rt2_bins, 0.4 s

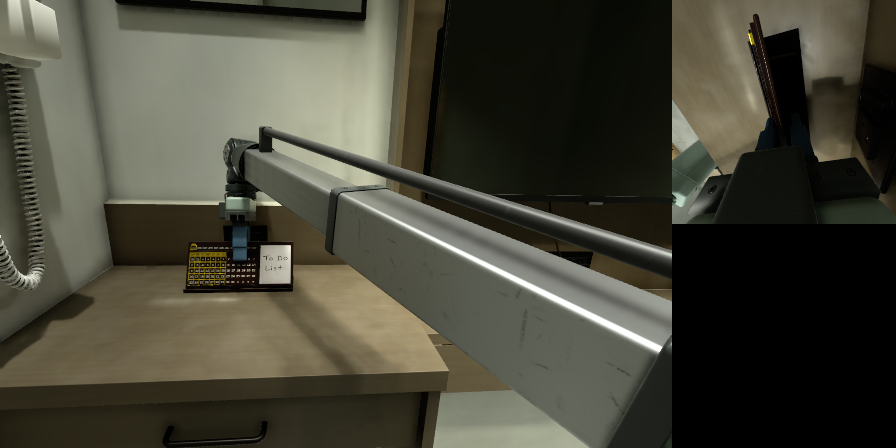R 1020 -251 913, -18 19 -97, 69 -68 -26, 21. Camera 435 139 1172, 61 -75 -26, -77 -64 3

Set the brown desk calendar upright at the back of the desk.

0 133 124 125 121 121 127 198
